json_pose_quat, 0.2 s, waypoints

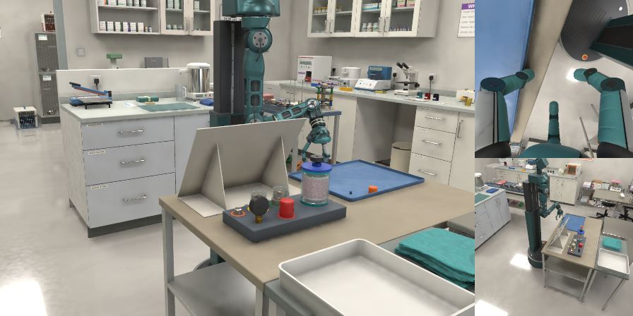R 217 237 16, 0 0 -100, -100 2 0, 74, tips 0 -45 152, 40 23 152, -40 23 153. Base. Camera 1678 -804 508, -88 40 -26, 41 91 1
{"arm": {"position": [0.217, 0.237, 0.016], "rotation": [0.000, -0.699, 0.715, 0.001], "gripper": 0.074, "thumb": [0.000, -0.045, 0.152], "index": [0.040, 0.023, 0.152], "middle": [-0.040, 0.023, 0.153]}, "base": [0.000, 0.000, 0.000]}

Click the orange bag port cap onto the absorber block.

{"arm": {"position": [0.233, 0.239, 0.016], "gripper": 0.076, "thumb": [0.000, -0.047, 0.152]}}
